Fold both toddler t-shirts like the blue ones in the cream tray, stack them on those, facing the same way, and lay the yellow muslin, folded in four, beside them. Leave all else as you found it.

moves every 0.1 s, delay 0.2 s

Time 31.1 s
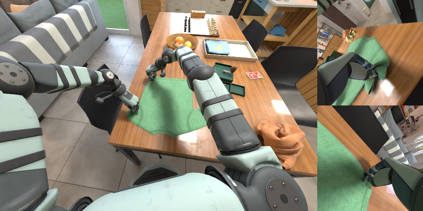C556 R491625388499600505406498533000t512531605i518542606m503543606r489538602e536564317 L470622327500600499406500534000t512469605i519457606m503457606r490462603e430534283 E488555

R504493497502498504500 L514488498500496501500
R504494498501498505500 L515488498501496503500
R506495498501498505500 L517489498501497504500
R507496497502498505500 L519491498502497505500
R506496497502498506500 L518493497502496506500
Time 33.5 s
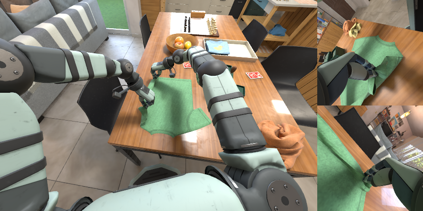C556 R495621387482598510406480527000t512531605i518542606m503542606r489538602e542560317 L486613326486599503403486521000t512468605i519457606m503457606r490462603e442524278 E488555

Le479510505
Le480512506
Le481514507
L500499499e483516508
L500499499500500500500e485517508
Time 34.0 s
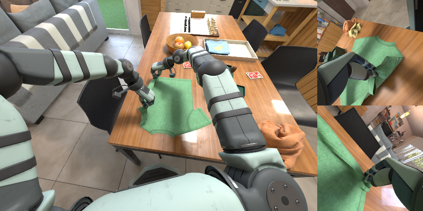C556 R495621387482598510406480527000t512531605i518542606m503542606r489538602e542560317 L486613326486599503403486521000t512468605i519457606m503457606r490462603e432529280 E488555

Le487518508
L500500499e489520509
L500500499e490521509
Le492522509
Le495523510
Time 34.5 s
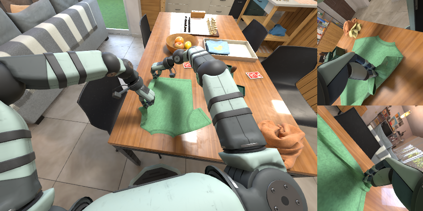C556 R495621387482598510406480527000t512531605i518542606m503542606r489538602e542560317 L486613326486599502403486522000t512468605i519457606m503457606r490462603e424538284 E488555

Le496524510
L500499499500500500500e498524510
Le500524509
R501500498500500501500 L503500498500499501500
R503499498501499503500 L508500498500499502500
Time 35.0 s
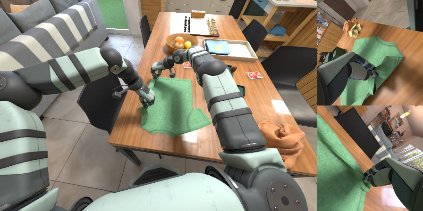C556 R495621387482598510406480527000t512531605i518542606m503542606r489538602e542560317 L486613326487599503403486521000t512468605i519457606m503457606r490462603e422551289 E488555

R506498498501499504500 L515500497501498504500
R507499498502499506500 L520501497502497506500
R507499499502499507500 L523502497502497506500
R508499499502499507500 L523503497502496506500
R508499499502498506500 L522504497501497507500
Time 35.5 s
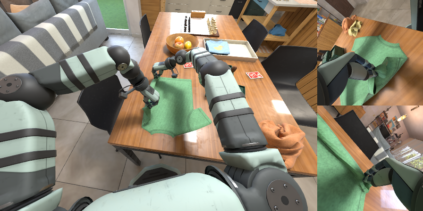C556 R497620387475596512407472525000t511531605i518542606m503542606r489538602e546561318 L492613326480598503404480518000t512468605i519457606m503457606r490462602e430550291 E488555

R508500498502498507500 L521504497501497507500
R508500498501499507500 L521505497501498507500e532501504
R507501498501499507500 L520506497502498508500
R506502498502498507500 L520508497502498508500
R507503498502498507500 L519509497501498508500
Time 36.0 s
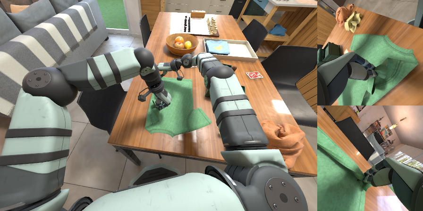C556 R501621388463592514411461522000t511531605i518542606m503542606r489538602e552568319 L504615325467594504406467512000t512468605i519457606m503457606r490462602e446548293 E488555

R506503497502498507500 L518510498501499508500
R506503497501499507500e512525498 L516511498501499508500e536508497
R505503497501499505500e509520497 L513509498501499506500e531510497
R503502497501499504500e505518497 L509507497501500505500e524509497
R501501497501500502500 L504504498501500503500
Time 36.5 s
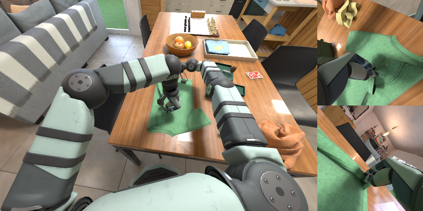C556 R505623388451586515416449518000t511531605i518542606m503542606r489538602e559581319 L513621324454588504412453509000t511468605i519457606m503457606r490462603e464551291 E488555

hold
hold
hold
hold
L500499498
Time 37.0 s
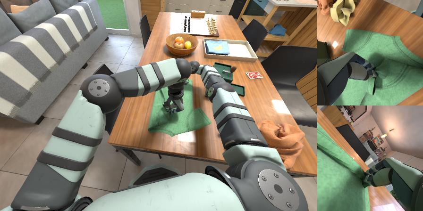C556 R506624388449585515417447517000t511531605i518542606m503542606r489538602e559583318 L515623324450587505414450508000t511468605i519457606m503457606r490462603e467552291 E488555

hold
R499498496
hold
hold
hold
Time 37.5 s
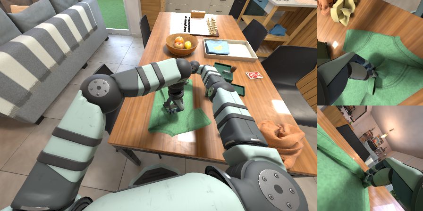C556 R505623388449585515417447517000t511531605i518542606m503542606r489538602e559583318 L515622324450587505414450508000t511468605i519457606m503457606r490462602e467552291 E488555

hold
R499498496t506533482i497481490m501491494r500503501 L499499499t506466481i497519490m501508495r499496500
R500497496t503512494i499499498m501505498r499513502 L499498499t503488494i499498499m500493499r498482502
Rt501488500i500518501m501516500r498524501 Lt501515499i500480500m500480500r499470502
R500497497t501480500i500520500m501520500r499522500e501497500 Lt501525500i500474500m500478500r499473500
R500496497t501476500i499519499m502516500r501513499e502494500 Lt501530500i499478499m500481500r501486499
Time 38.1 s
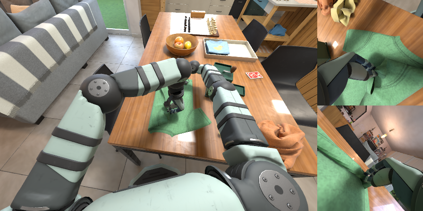C556 R506623388449585515417447517008t512530604i518550606m502551605r488554604e559582319 L515622324450587505414450508011t512470604i518448606m503445605r488442605e467552291 E488555

Rt500486500i499512499m501511500r502508499e501493500 Lt500516500i499487499m500488500r502493498
R499497496t500496500i499505500 Lt500505499i499496499
R499497496i500502500 Li500499500m500498500r501497499
R499497497 Lt500499500
hold
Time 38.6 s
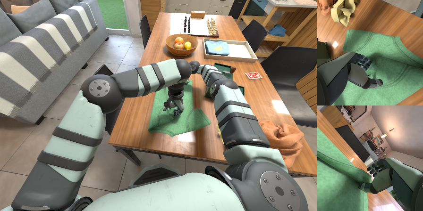C556 R506623388449585516417447517040t512513605i517566605m504566605r490566603e560579319 L515623324450587505414450508049t513492604i517430605m504430605r490430602e467552291 E488555

hold
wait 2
L499499498
L498499498
hold
hold
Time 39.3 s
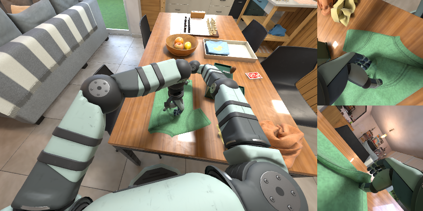C556 R506623388449585515417447517040t512513605i517566605m504566605r490566603e560579319 L515623324450587505414450508049t513491604i518430605m504430605r490430602e467552291 E488555

hold
R504498497500500498500 L501499498
R508497496500501497500 L502499498
R506497496
hold
hold
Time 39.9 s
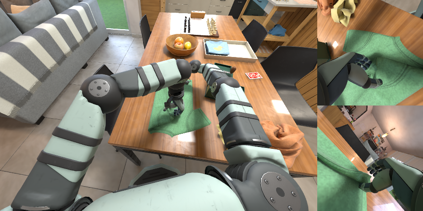C556 R508622388451586516416449518040t512513605i517566605m504566605r490566603e561575319 L515623324450587505414450508049t513491604i518430605m504430605r490430602e468552291 E488555

hold
hold
hold
R501498497500500499500 L502499498499500496500
R503498497500501498500 L504498498499500492500
R505497497500501497500 L506496498499500489500e480501505
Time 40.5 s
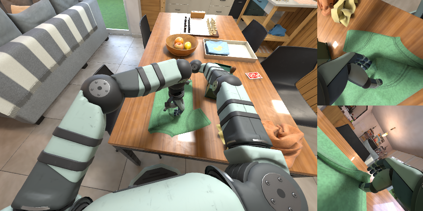C556 R508622387452586516416449518040t512513605i517566605m504566605r490566603e561575319 L516623324452588504413452509049t513491604i518430605m504430605r490430602e466552291 E488555

R507495497499501495500 L506494497499500486500e475502506
R511494497499501494500 L504492498498500485500e471504506
R513492497499502493500 L501490499498499485500e470508506
R518487496497502492500 L499485500499498485500
R522479495496501490500 L496479500499495485500
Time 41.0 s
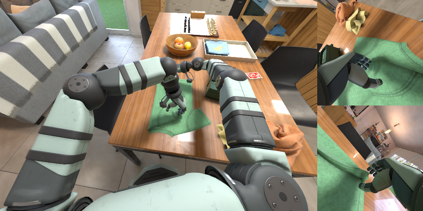C556 R514620387460590515412457521040t512513605i517566605m504566605r490566603e561566318 L519620323475597502404475509049t513491604i518430605m504430605r490430602e453554294 E488555

R525473494495501489500 L493473501500492486500
R524471493494501488500 L492471502500490487500
R518475492494501489500 L491474503500490491500
R510480490496500491500 L490481504500490495500
R502486488498499493500 L487486507500490498500
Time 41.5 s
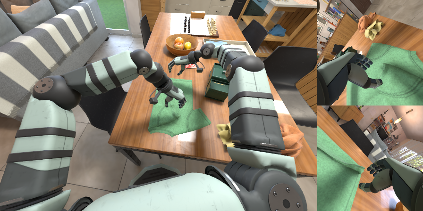C556 R527608385478597507406477526040t512513605i517566605m504566605r490566603e564554316 L517607325498600500400498495049t513491604i518430605m504430605r490430602e435555294 E488555

R499489486498498494500 L482489510500490499500
R497490484498497494500e493480492 L476490513500490500500
R497491482499497494500e494477492 L472491515500490500500
R497491480499496495500 L468492518500490500500
R496492480499495495500 L466493519500490500500
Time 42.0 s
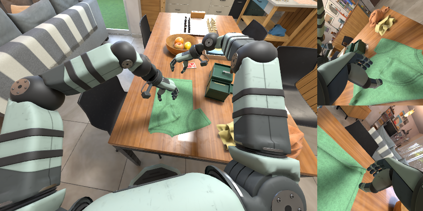C556 R527602378489599503403489523040t512513605i517566605m504566605r490566603e559541311 L507601331500600500403500476049t513491604i518430605m504430605r490430602e427553291 E488555

R495493479499494495500 L463493521500490500500e485500495
R495493479499494496500 L462494522500490500500e486501495
R495494478500494497500e494485490 L461495521500490500500e486500495
R495495478500493497500e494486490 L461495520500490501500
R494495477500493497500e491487491 L462496519501490501500
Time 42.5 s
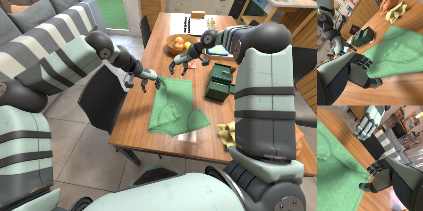C556 R525599366497600501401497512040t512513605i517566605m504566605r490566603e554531306 L485598344500600499410500457049t513491604i518430605m504430605r490430602e418553288 E488555

R494497478499493498500e492490492 L465497518501490500500
R493499479499493499500e496491492 L466499516500490500500
R492499480500493499500e495492493 L469499514500491500500
R490499480500493500500 L471499512500491500500
R487499479500493500500 L472499511500490500500
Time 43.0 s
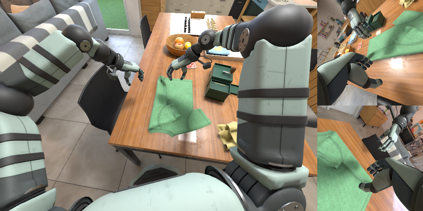C556 R522598356500600500400500499040t512513605i517566605m504566605r490566603e550524301 L467597353500600499419500442049t513491604i518430605m504430605r490430602e412552285 E488555

R482499479500493500500 L472499511500490500500
R478500478500492500500 L473499510501491500500
R474500478500491500500 L474500509501491501500
R471500478500491500500e485497494 L473500509500491501500
R468499478500491500500e488496494 L474500509500491500500
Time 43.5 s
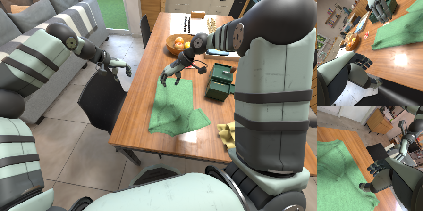C556 R512598346500600501401500486040t512513605i517566605m504566605r490566603e542520296 L454597359500600500429500429049t513491604i518430605m504430605r490430602e409552283 E488555

R466499478500490500500 L475501509500491500500
R464500477500490500500 L475501508500491500500
R463500477499490500500 L476501507500491500500
R464500479499491500500 L478501506500491500500
R468500482500492500500e487504498 L481501505500492501500
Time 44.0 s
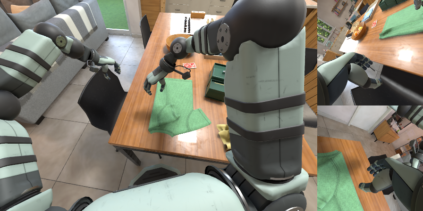C556 R493598334501600500405501468040t512513605i517566605m504566605r490566603e532519292 L440598364501600499442500419049t513491604i518430605m504430605r490430602e408552282 E488555

R474500485500493501500e494503500 L486500503501494501500
R482499489500495501500e497502501 L491500501501496500500
R491499494500497500500e498502502 L496500500
hold
hold
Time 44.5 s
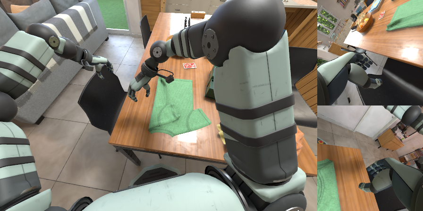C556 R481598328501600500409501458040t512513605i517566605m504566605r490566603e528520290 L433598366501600500450500413049t513491604i518430605m504430605r490430602e406552281 E488555

hold
L501499499
hold
hold
R503500501
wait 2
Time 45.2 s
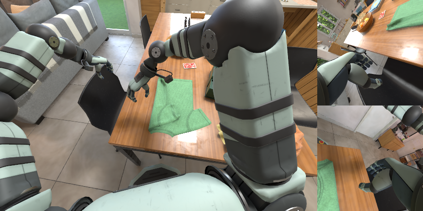C556 R481598328501600500409501458040t512513605i517566605m504566605r490566603e528520291 L433598366501600500450500413049t513491604i518430605m504430605r490430602e406552281 E488555

hold
B500500498
B500500489
B500501476
B500501462
B500501450
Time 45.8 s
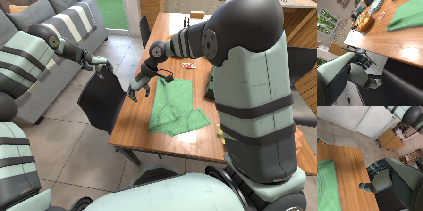C556 R481598329501600500409501458040t512513605i517566605m504566605r490566603e530520291 L433598366501600500450500413049t513491604i518430605m504430605r490430602e407552282 E488555

B500501440
B500502433
B500502428
B500502425
B500502424
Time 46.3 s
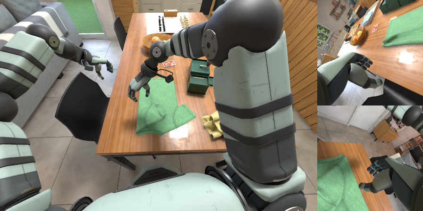C556 R481598329501600500409500458040t512513605i517566605m504566605r490566603e530520290 L433598366501600500450500413049t513491604i518430605m504430605r490430602e408552283 E488555

B501502425
B501502430
B500502438
B500502447
B500501457
